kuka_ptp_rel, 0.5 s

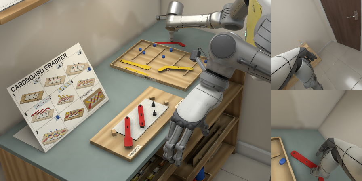R joints 3 44 7 60 8 -62 76, 399 -825 42, 0 -1 -100, 4 -100 1, 28, tips 14 21 135, 16 82 136, 6 47 80, -11 44 71. L joints 120 137 -102 137 -108 91 -111, 325 506 480, 0 0 -100, -64 -76 0, 104, tips 9 10 133, 25 -112 135, 6 -113 135, -11 -113 131. Torso joints 913. Base. Camera 345 1254 1159, 10 -81 -58, -99 -10 -4

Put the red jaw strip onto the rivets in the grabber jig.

R: PTP_REL {A1 -0.24, A2 -0.14, A3 0.08, A4 0.51, A5 -0.14, A6 -0.27, A7 0.14}
R: GRIP(27.3)
